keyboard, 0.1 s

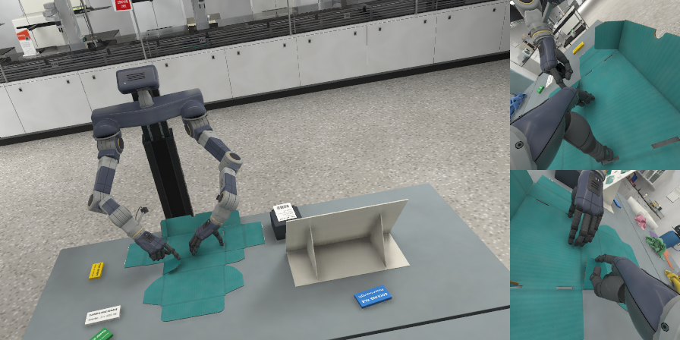R -532 1102 1291, 0 100 0, 93 0 -38, 0, tips 33 78 95, 33 121 116, 5 40 64, -10 38 59, -22 37 54. L -353 1119 1359, -4 100 -3, 98 5 20, 96, tips 16 12 122, 21 -106 124, 4 -107 125, -13 -107 122, -28 -104 102. Base. Camera 1932, -7 50 86, 99 14 0

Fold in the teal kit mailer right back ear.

R> d1 f2 w1 index -1 -2 1
